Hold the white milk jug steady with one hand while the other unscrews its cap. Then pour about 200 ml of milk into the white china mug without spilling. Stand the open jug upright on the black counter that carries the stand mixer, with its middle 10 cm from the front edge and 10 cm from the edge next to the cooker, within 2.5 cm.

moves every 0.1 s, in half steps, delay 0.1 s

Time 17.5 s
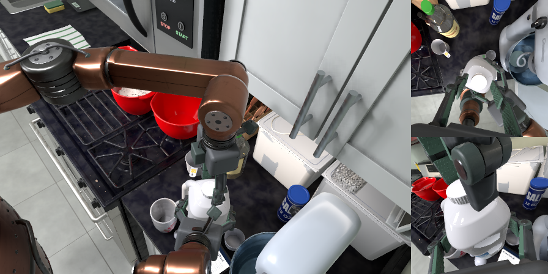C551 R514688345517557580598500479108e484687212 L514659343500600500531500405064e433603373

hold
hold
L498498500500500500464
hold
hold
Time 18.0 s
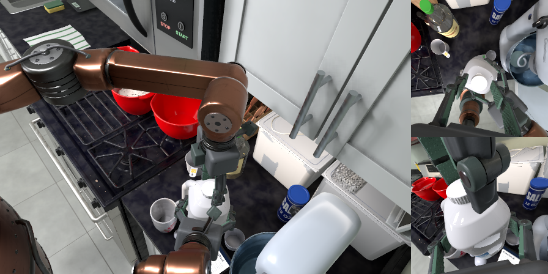C551 R514688345517557580598500479108e484687212 L514660343500600500531500405060e433603373

hold
hold
hold
hold
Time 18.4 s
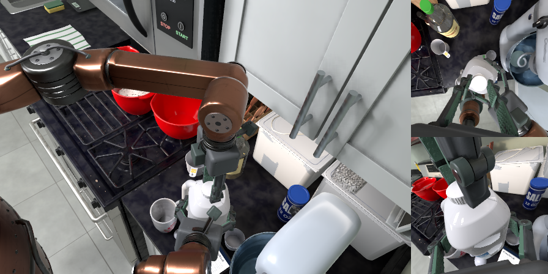C551 R514688345517557580598500479108e484687212 L514660343500600500531500405043e433603373

hold
hold
hold
hold
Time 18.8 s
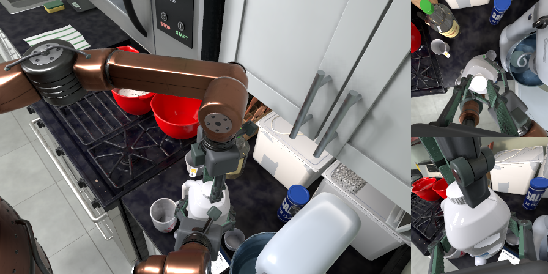C551 R514688345517557580598500479108e484687212 L514660343500600500531500405042e433603373

hold
L498498500500494500500
L498498500500470500500
L498498500500438500500
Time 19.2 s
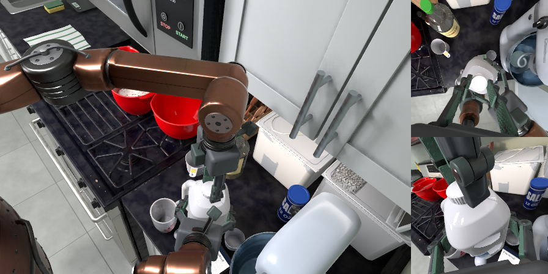C551 R513688345516557580598501480108e484686212 L514660343500600500533500406042e433603373

L498498500500404500500
L498498500500378500500
L498498500500364500500
L498498500500360500500
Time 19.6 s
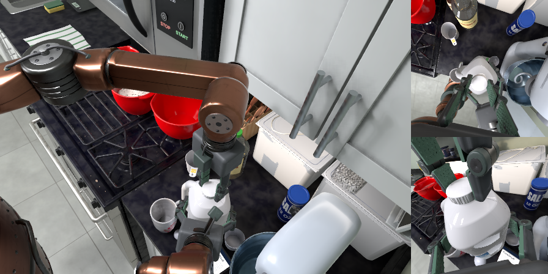C551 R514688345517557580598501479108e484686212 L514660343500600500580500440042e433603373

L498498500500362500500
L498498498500364500500
L498498498498364500500
L498498498498362498500
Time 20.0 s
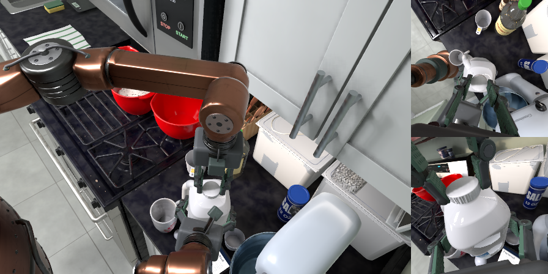C551 R514688345517558580598501478108e484686212 L514659343499600501599500513042e433602372

L498498498498362498500
L498498498498362498500
L500498498498364498500
L500498498498364498500
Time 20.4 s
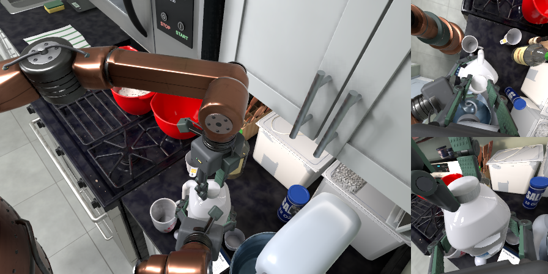C551 R514688345517558580598501478108e484686212 L514659343499600501562500578042e433601372

L500496498498362498500
L500498500498362498500e499506504
L500498500498362498500
L502498500498362498500
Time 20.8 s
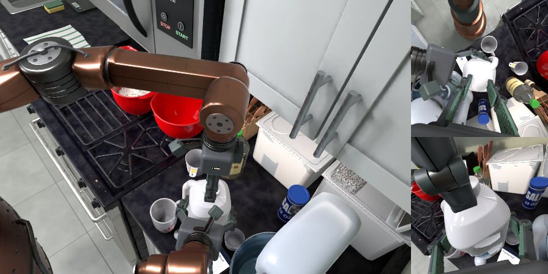C551 R514688345517558580598501478108e485686213 L514659343499600501491499600042e433602372

L502498500498362498500
L502498500501364496500
L500498500501364496500
L500498500501364496500
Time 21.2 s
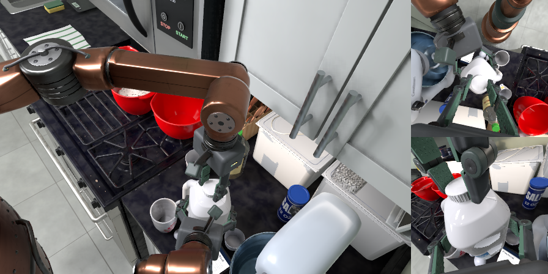C551 R514688345518558580598500478108e485686213 L514659343498600500424499565042e433601372

L500498500501362496500
L502498502501362496500
L502498502501362496500
L502498502503364496500
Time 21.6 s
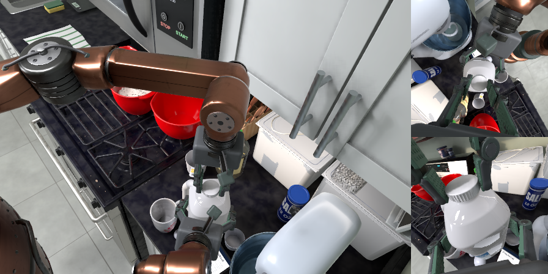C551 R514688345518557580598499479108e484687213 L514659343499600499400499494042e433601372

L500498502503376496500
L500498502503392496500
L500498502503428496500
L500498502502460498500
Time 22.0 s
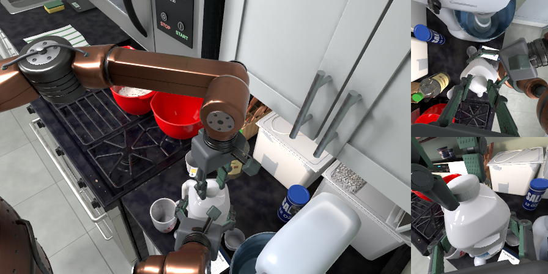C551 R514688345518557580598499479108e484687212 L514659343499600499422499437042e433601372

hold
hold
hold
L498498502503500496500
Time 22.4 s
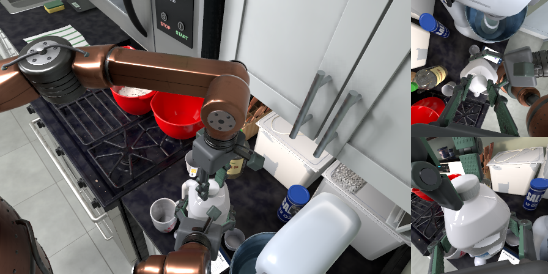C551 R514688345518557580598500479108e484687212 L514659343499600499427498432042e433601372

hold
hold
hold
L500498500502500498513
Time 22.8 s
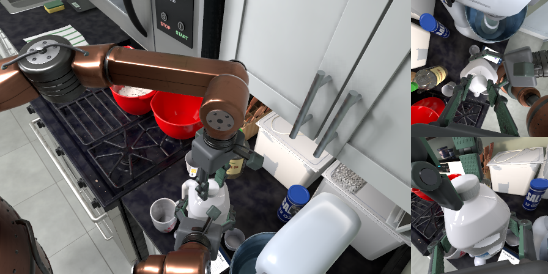C551 R514688345518557580598499479108e484687212 L514659343499600499427498432042e433601372

hold
hold
hold
hold
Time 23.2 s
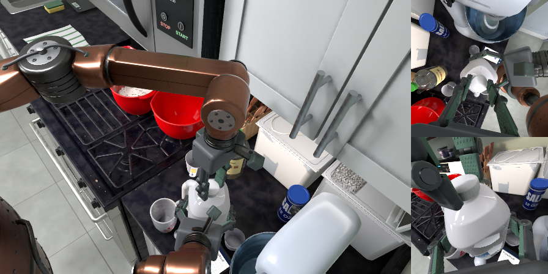C551 R514688345518557580598500479108e484687212 L514659343499600499427498432043e433601372

hold
hold
hold
L498500500500514498500
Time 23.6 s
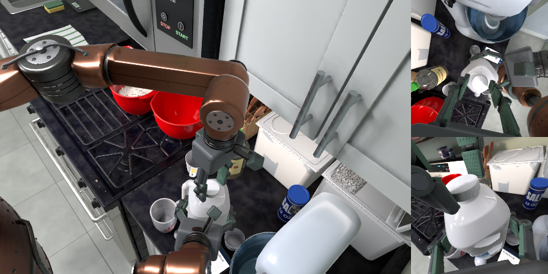C551 R514688345517557580598500479108e484687212 L514659343500600500427499432055e433600372

L498500500500540498500
L498500500500570500500
L496498499500594500500
L496498499500608500500
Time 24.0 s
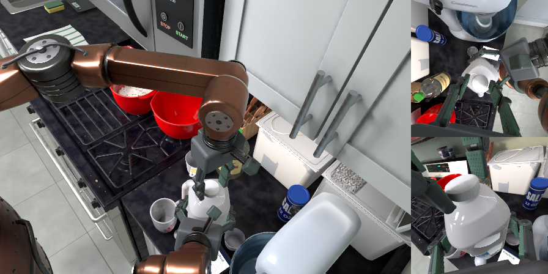C551 R514688345517557580598500479108e484687212 L514659343500600500409500458055e433600372

L498498500500616500500
L498498500500618500500
L498498500500620500500
L498498500500614500500
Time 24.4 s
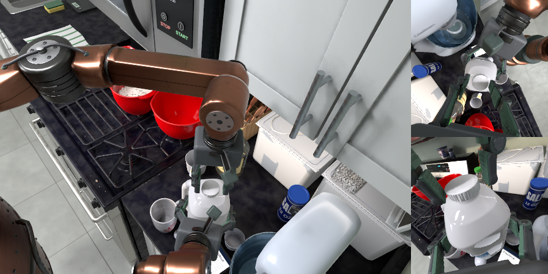C551 R514688345517557580598500479108e484687212 L514659343500600500402500521055e433601372

L498498500500604500500
L496500499500580500500
L496500499500548498500
hold
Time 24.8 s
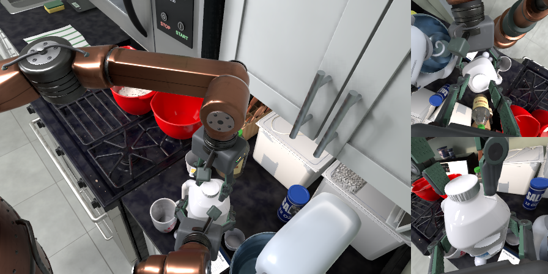C551 R514688345517557580598500479108e484687212 L514659343499600500422500563055e433601372

L498498500
hold
hold
L498498500500500500473
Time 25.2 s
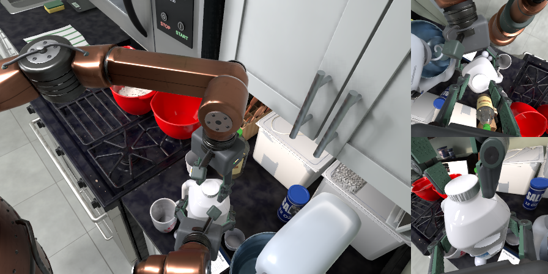C551 R514688345517557580598500479108e484687212 L514659343500600500426500567055e432601373

hold
hold
hold
hold
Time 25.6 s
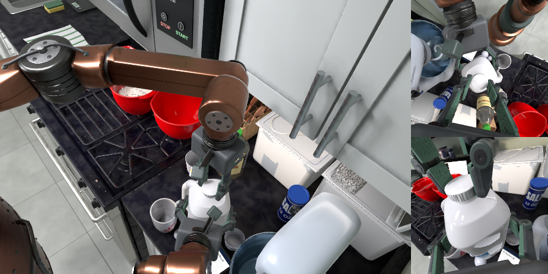C551 R514688345517557580598500479108e484687212 L514659343500600500426500567043e432601373

hold
hold
hold
hold
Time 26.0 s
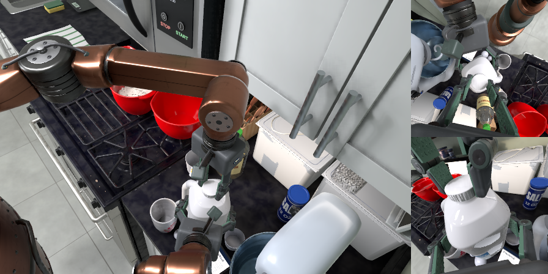C551 R514688345517557580598500479108e484687212 L514659343500600500426500567042e433601372

hold
hold
hold
L498498498500496500500
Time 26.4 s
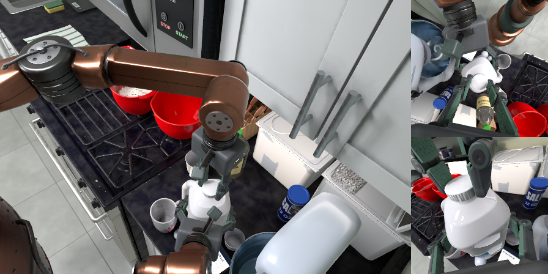C551 R514688345517557580598500479108e484687212 L514659343500600500426500567042e433601372

L498498498500474500500
L498498498500446500500
L498498498498416498500
L498498500498398498500
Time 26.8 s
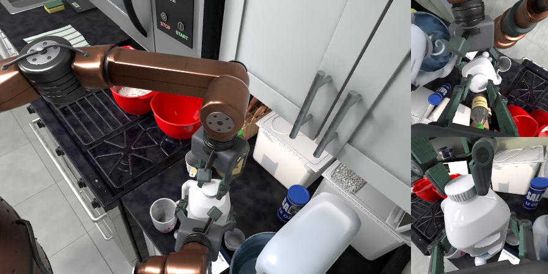C551 R514688345517557580598501479108e484687212 L514659343499600500412499548042e433601372

L498498500498386498500
L498498500498380500500
L500498498500378500500e498506500
L500498498500380498500
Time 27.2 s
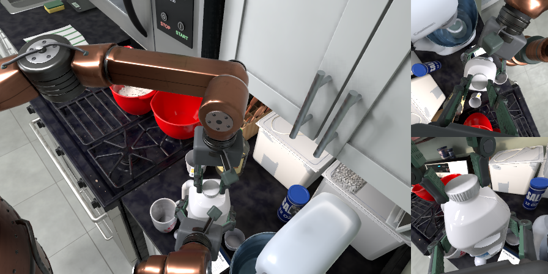C551 R514688345517557580598500479108e484687212 L514659344499600500401499486042e433600372

L500498498500390498500
L500498498498406498500
L498494500498436498500
L498490500
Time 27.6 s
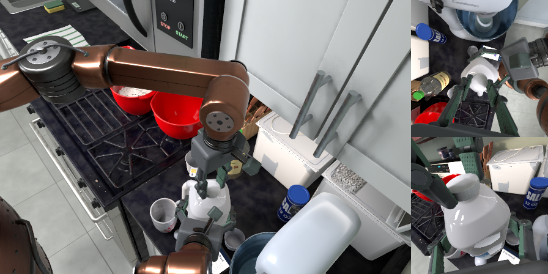C551 R514688345517557580598501479108e484687212 L514659343499600500423500437042e433601372

L498490500500486498500
hold
hold
L498496500
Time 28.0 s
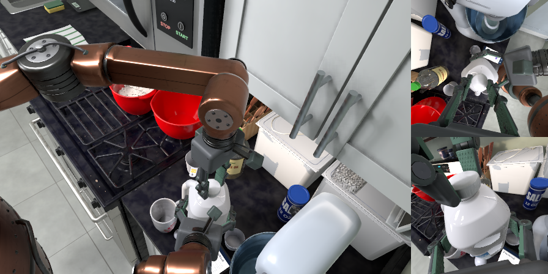C551 R514688345517557580598501479108e484687212 L514658343500600500426500432042e432600373

hold
hold
L498488498
R498494498500500498500 L496478501
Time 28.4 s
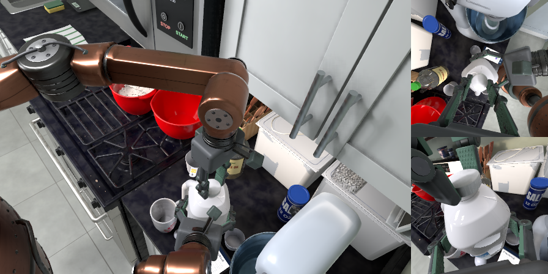C551 R514688345517557580598500479108e484687212 L514657343500600500427500432042e432600373

R500492500500498490500 L481468507500504500500
R504492501497498481500 L463464518500508500500
R505490505495496469500 L434474534500514500500
R507488507494496463500 L410492546500520502500
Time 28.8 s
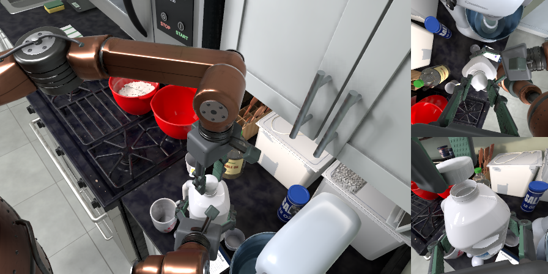C551 R514688345522557579598491480108e484687213 L510652345501600501424501435042e429597378

R507488507495494457500 L396522554498522502500
R509488508493494454500 L394550554498524502500
R509490506493494452500 L401578549499522504500
R509488506493494452500 L408596544499522504500
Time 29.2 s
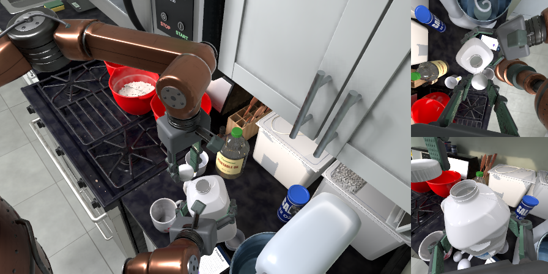C551 R516686346533552578593466483108e484688214 L494658354501600500417501445042e418600397

R509488506493494452500 L412606543499520504500
R509488506493494452500 L414608543500520502500
R509488508493496452500 L414608543500520502500
R507492507493496452500 L414610541500520500500
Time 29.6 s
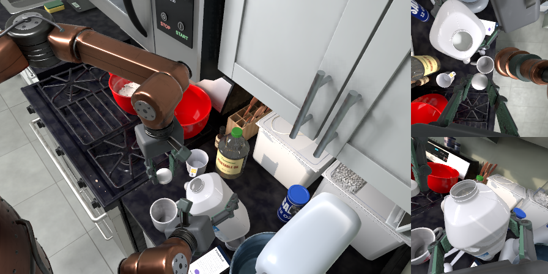C551 R518685348544545578581443487108e482689214 L480676361500600500411500455042e408609409

R501506504493496452500 L416610541500518500500
R495520503493496452500 L416610541500518502500
R488536500494498450500 L416610541500518502500
R482542501494500450500 L419610538500518502500
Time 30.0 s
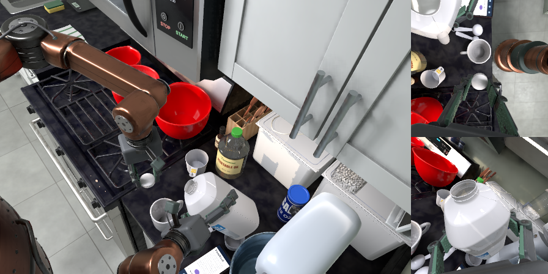C551 R518689349553534578563423490108e476694214 L467694368500600500407500464042e396618418

R478538500494500450500 L430614533500516500500
R476530500493500452500 L443618527500514500500
R478520500495500457500 L463618516
R480514499496500463500 L480614509
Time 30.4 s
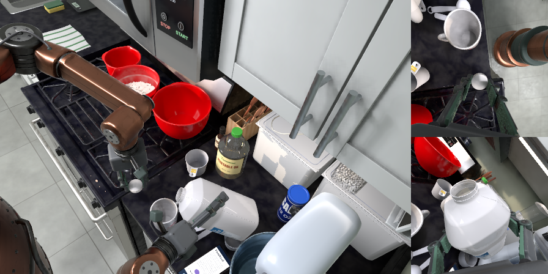C551 R515695349561521576541409492108e465701214 L457713373500600500404500472042e388628422

R486508500498498475500 L491596503
R492500499498498486500 L496576499
L498552500
L498534500
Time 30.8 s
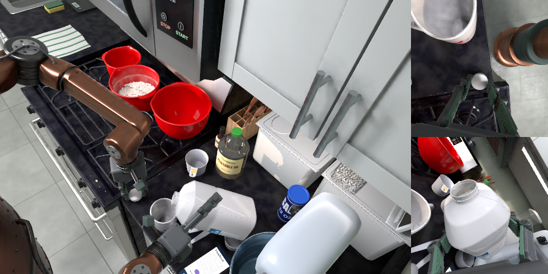C551 R514697349562516577533406494108e461703213 L456727373500600500404500473042e388635420

R498494500499500494500
L498506500
hold
hold
